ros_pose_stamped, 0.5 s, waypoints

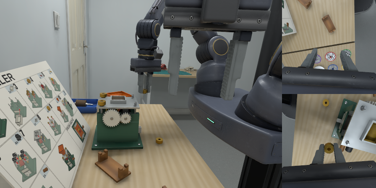R 362 -131 170, 0 0 -100, 93 36 0, 23. L 374 331 292, 0 0 -100, -96 27 0, 60. Base. Camera 490 553 345, -16 -95 -27, -99 15 6
right_pose: {position: {x: 0.3619, y: -0.1306, z: 0.1696}, orientation: {x: -0.566, y: -0.824, z: 0.002, w: 0.001}}
right_gripper: {position: 0.0231}
left_pose: {position: {x: 0.3736, y: 0.3307, z: 0.2925}, orientation: {x: 0.604, y: -0.797, z: 0.000, w: 0.002}}
left_gripper: {position: 0.0595}
base: {forward: 0.0000, left: 0.0000, turn_left: 0.000}

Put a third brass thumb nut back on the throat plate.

right_pose: {position: {x: 0.3946, y: -0.1176, z: 0.1813}, orientation: {x: -0.398, y: -0.918, z: -0.001, w: -0.001}}
right_gripper: {position: 0.0116}
